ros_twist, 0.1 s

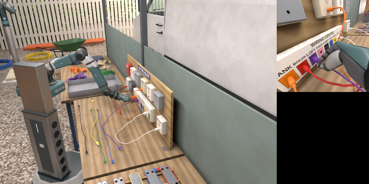R 303 -650 124, 69 -41 -59, -47 -88 5, 2, tips 15 34 124, 17 58 126, 6 44 68. Base. Camera -1245 -1406 964, 83 38 -40, 40 -92 -4

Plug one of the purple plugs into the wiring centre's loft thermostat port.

twist: {linear: {x: -0.052, y: 0.039, z: 0.095}, angular: {x: 0.03, y: 0.24, z: 0.10}}
gripper: {position: 0.021}
thumb: {thumb_x: 0.000, thumb_y: 0.000, thumb_z: 0.000}
index: {index_x: 0.003, index_y: 0.022, index_z: 0.003}
middle: {middle_x: 0.000, middle_y: 0.009, middle_z: 0.009}
cmd_vel: {linear: {x: 0.000, y: 0.000}, angular: {z: 0.00}}
